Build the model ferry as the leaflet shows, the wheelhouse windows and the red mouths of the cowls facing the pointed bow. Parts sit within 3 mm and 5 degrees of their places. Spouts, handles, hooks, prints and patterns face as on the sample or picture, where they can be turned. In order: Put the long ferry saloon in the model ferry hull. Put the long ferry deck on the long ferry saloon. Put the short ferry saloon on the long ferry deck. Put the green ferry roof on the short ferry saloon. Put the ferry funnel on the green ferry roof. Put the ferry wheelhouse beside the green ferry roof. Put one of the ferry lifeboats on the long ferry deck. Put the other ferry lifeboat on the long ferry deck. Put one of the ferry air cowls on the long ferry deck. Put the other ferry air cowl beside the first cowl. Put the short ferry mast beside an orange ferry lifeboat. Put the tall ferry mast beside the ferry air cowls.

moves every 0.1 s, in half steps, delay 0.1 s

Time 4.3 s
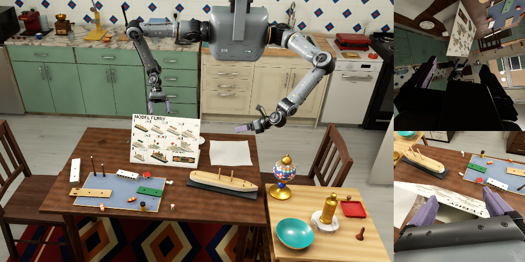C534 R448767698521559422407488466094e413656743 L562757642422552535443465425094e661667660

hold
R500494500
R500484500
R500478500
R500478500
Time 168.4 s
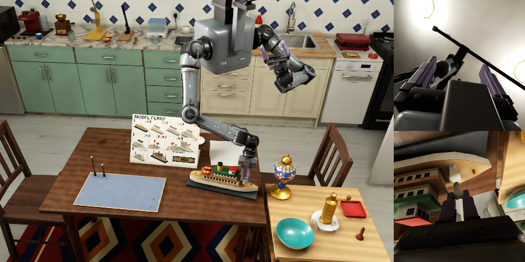C534 R569814603488588454596499473019e495736643 L590640651455411487584463461094e663713726

hold
hold
R498500499502500501500
R498502499504500499500
R498506499
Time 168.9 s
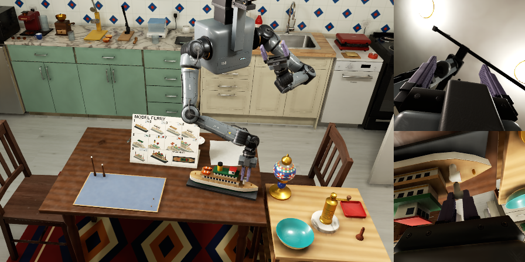C534 R569815603488589456596500473019e495736643 L590640651455411487584463461094e663713726

R500508500
R501510498
R500510500
R500514500
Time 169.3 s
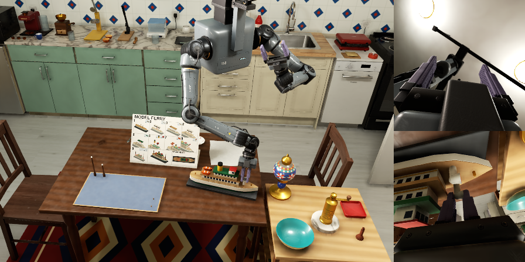C534 R569816602488589456596500473019e496736643 L590640651455411487584463461094e663713726

R499514502
R499512502
R499514502
R499514502
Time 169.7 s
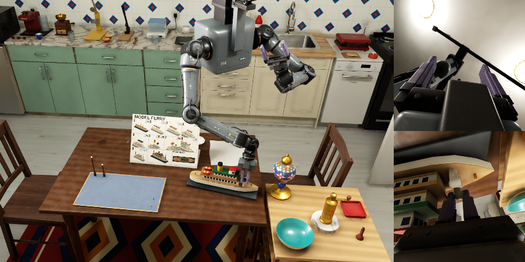C534 R569819602488589456596500473019e496735643 L590640651455411487584463461094e663713726

R499514502
R499516502
R499500502
hold
hold
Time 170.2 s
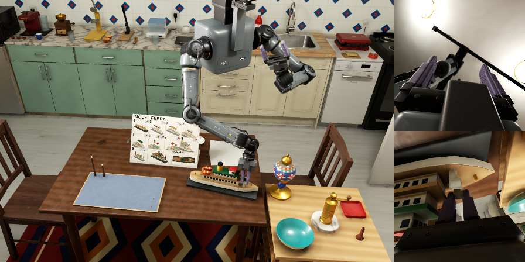C534 R569819602488589456596499473019e496736643 L590640651455411487584463461094e663713726

hold
hold
hold
R499500502500502500510
R501500503500502500504
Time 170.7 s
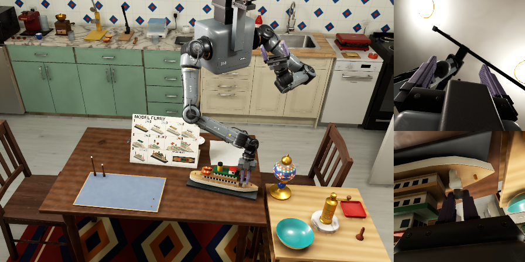C534 R569819602488589456596499472019e496736643 L590640651455411487584463461094e663713726

R501500503502500501500
hold
hold
hold
